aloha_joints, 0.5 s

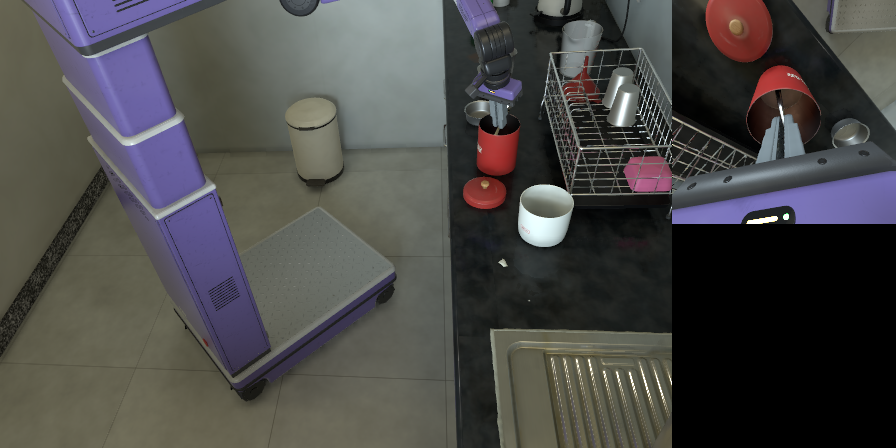R joints 48 100 106 74 87 86 49, 472 -602 963, 24 5 -97, -18 98 0, 5. Torso joints 409. Camera -570 -1403 1859, 38 62 -69, 78 -61 -12
[0.832, 1.744, 1.857, 1.295, 1.510, 1.506, 0.863, 0.05, 0.409]

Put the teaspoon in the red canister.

[0.854, 1.642, 1.918, 1.277, 1.586, 1.419, 0.831, 0.00, 0.409]
